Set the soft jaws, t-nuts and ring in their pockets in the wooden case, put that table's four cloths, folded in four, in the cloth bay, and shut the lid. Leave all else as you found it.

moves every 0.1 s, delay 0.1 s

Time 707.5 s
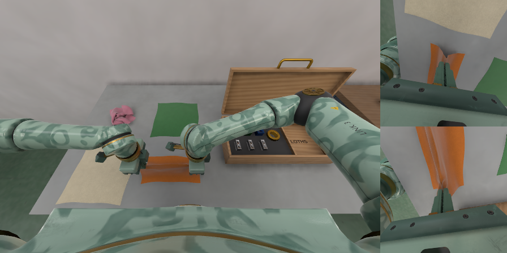C554 R503628293500600500501500600002e573559307 L451628294500600501501499600002e380557286 E500554

R500483499 L500483499
R500488499 L500488499
R500494499 L500493499
hold
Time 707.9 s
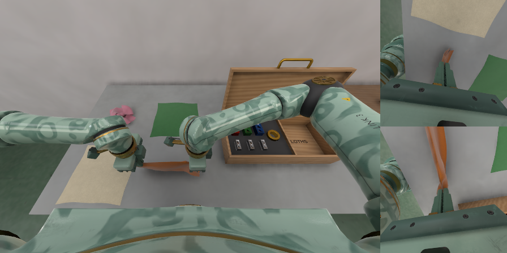C554 R502620293500600500501500600002e573553308 L451620294500600500501500600002e380553286 E500554

hold
hold
hold
hold
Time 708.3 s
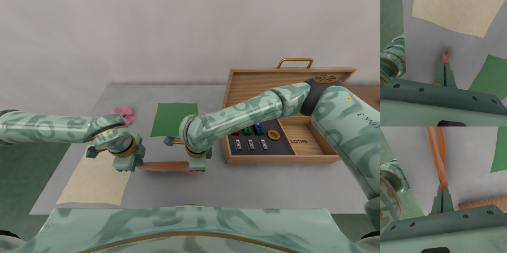C554 R502620293500600500501500600002e573553308 L451620294500600500501500600002e380553286 E500554

hold
hold
hold
hold
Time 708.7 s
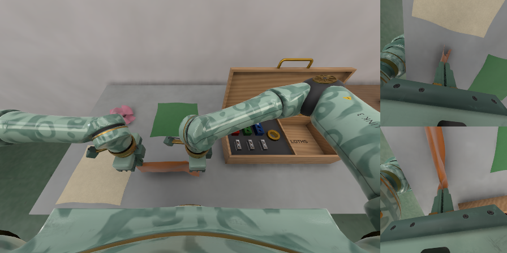C554 R502620293500600500501500600002e573553308 L451620294500600500501500600002e380553286 E500554

hold
hold
hold
hold
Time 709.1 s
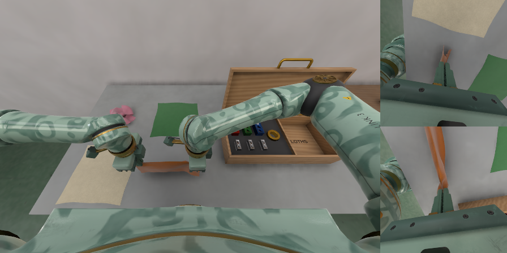C554 R502620293500600500501500600002e573553308 L451620294500600500501500600002e380553286 E500554

hold
R500502505 L500503505
R500505510 L501505510
R500507514 L501507514500501501500
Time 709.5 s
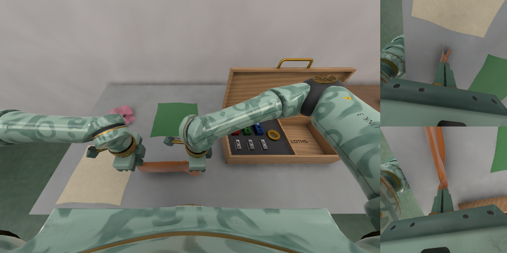C554 R502621294500600500501500600002e573554308 L451621295500600500501500600002e380554287 E500554

R500508517 L501509517
R500510519 L500511519
R500512521 L500512520
R500514521499500500500 L500513521498500499500
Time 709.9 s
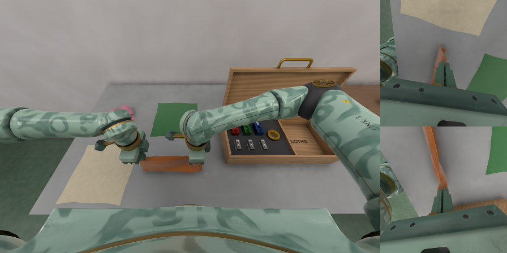C554 R503624301500600499501501600002e574556307 L451624301499600500501500600002e382555288 E500554

R500515520497500500500 L500514521496500499500
R500515520495500500500 L500516520495500500500
R499516519495500500500 L501516519495500500500
R499516519495500500500 L500517518495500500500
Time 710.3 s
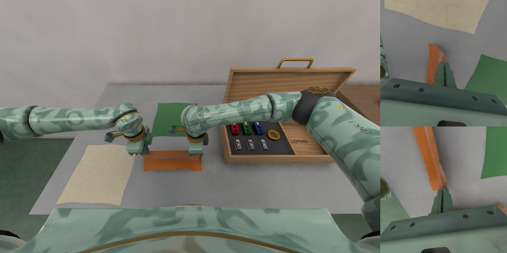C554 R503630309500600495501505600002e573560306 L451630310500600495502505600002e385557291 E500554

R500517518495500500500 L500517518495500500500
R500517518495500500500 L500517517495500500500
R500517517494500501500 L500517517494500500500
R500516516494500501500 L500517516494500500500
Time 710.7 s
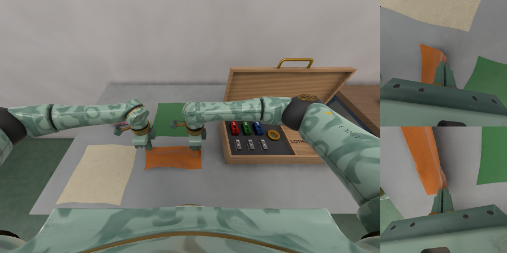C554 R503638317501599486501514599002e570565305 L451638318500599486502514599002e391560294 E500554

R500515515495500500500 L500515515495500500500
R500513513496500500500 L500513513495500500500
R500511511496500500500 L500511511496500500500
R500509509497500500500 L500509508497500500500
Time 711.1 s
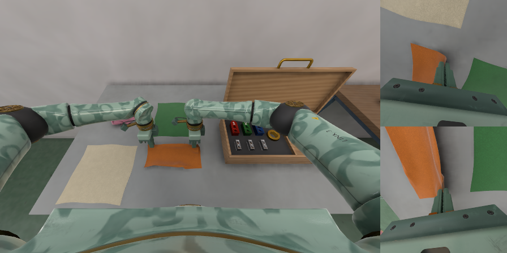C554 R503644324500598478501522598002e565569304 L451645324499597478502522597002e398563298 E500554

R499507507498500500500 L500507506498500500500
R500504504 L500504504
hold
hold
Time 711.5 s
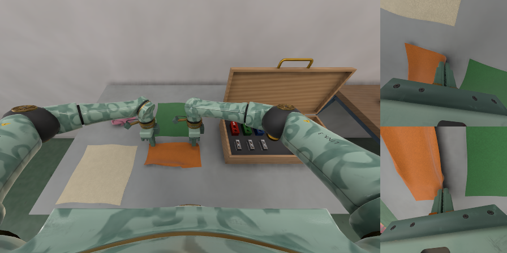C554 R503648327500597474501526597002e561571304 L451648328499597474501526597002e401565299 E500554

hold
hold
R500495505 L500495505
R499490511 L500490510
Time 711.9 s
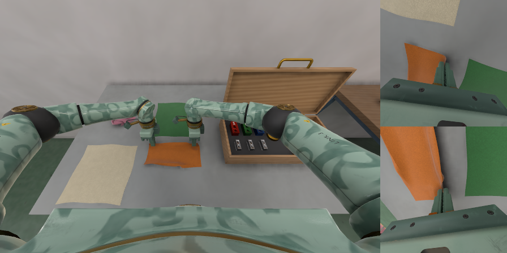C554 R503647327500597474501526597002e561571304 L451647328499597474502526597002e402565299 E500554

R499489515 L501489514500499500500
R500491516 L501491515
R500494518 L500494517
R500496519 L500497518
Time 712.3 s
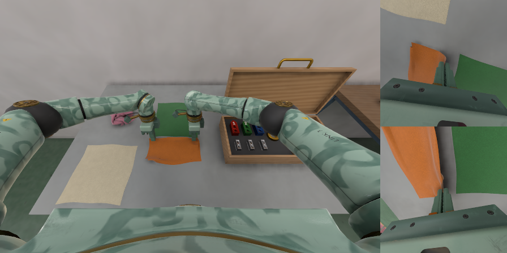C554 R503643334500597474501526597002e557569305 L451643335500597474501526597002e405563302 E500554

R500499519 L500500518
R500501517 L500500516
R500501510 L500500510
hold
